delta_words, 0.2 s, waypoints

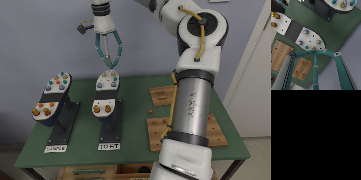R -123 380 582, 0 100 -1, -5 1 100, 8, tips 0 -11 199, 9 5 199, -9 5 199. Base. Camera 590, -4 67 74, 100 6 0

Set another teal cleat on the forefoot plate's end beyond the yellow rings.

R left 19 down 10 away 18 tipaway 1 close 8t500510497i487492494m513491494 B500500500
